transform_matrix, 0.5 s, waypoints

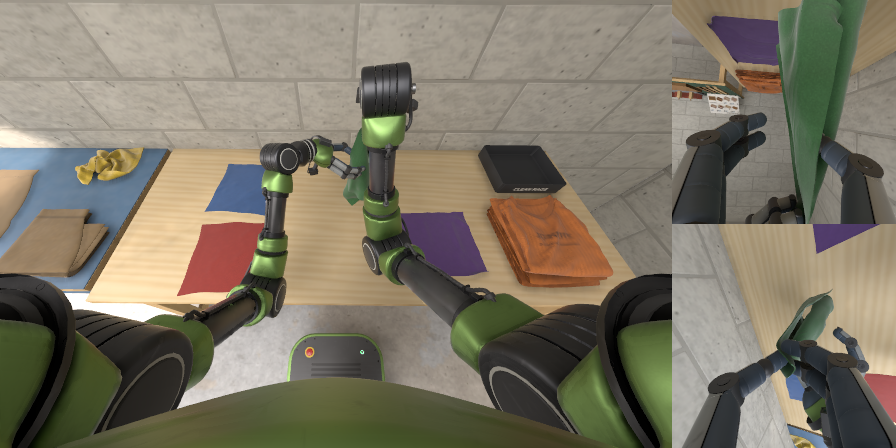R 630 -90 402, 41 -1 -91, -90 15 -40, 0, tips 0 -4 141, 12 5 144, -12 5 144. L 606 -64 302, 4 -91 -41, 100 4 1, 39, tips 0 29 146, 12 -27 147, -12 -27 147. Base. Head 0 58. Camera 104 0 771, 53 0 -85, 0 -100 0
right matrix: -0.138 -0.903 0.407 0.630 -0.989 0.148 -0.009 -0.090 -0.052 -0.403 -0.914 0.402; gripper: 0.000; thumb: 0.000 -0.004 0.141; index: 0.012 0.005 0.144; middle: -0.012 0.005 0.144
left matrix: -0.004 0.999 0.043 0.606 0.410 0.041 -0.911 -0.064 -0.912 0.014 -0.410 0.302; gripper: 0.039; thumb: 0.000 0.029 0.146; index: 0.012 -0.027 0.147; middle: -0.012 -0.027 0.147
base: 0.000 0.000 0.000
head: 0.000 1.011

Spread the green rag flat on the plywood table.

right matrix: -0.139 -0.903 0.407 0.630 -0.989 0.147 -0.010 -0.090 -0.051 -0.404 -0.914 0.402; thumb: 0.000 0.011 0.133; index: 0.012 -0.007 0.138; middle: -0.012 -0.007 0.138
left matrix: -0.004 0.999 0.043 0.608 0.410 0.041 -0.911 -0.063 -0.912 0.014 -0.410 0.277; gripper: 0.037; thumb: 0.000 0.028 0.146; middle: -0.012 -0.026 0.147
